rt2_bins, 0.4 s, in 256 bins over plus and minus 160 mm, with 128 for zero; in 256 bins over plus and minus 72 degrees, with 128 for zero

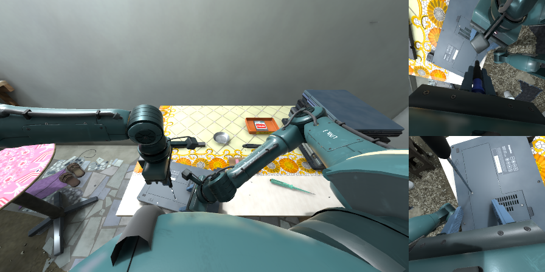R 316 -34 39, 33 47 -82, 82 -57 1, 66. L 336 8 192, 1 1 -100, -95 31 0, 17. Base. Head -20 45. Camera 105 -28 573, 67 -24 -71, -34 -94 0

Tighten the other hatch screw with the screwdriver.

0 128 128 128 128 128 128 103 126 128 128 127 128 218 255 128 128 128 128 128
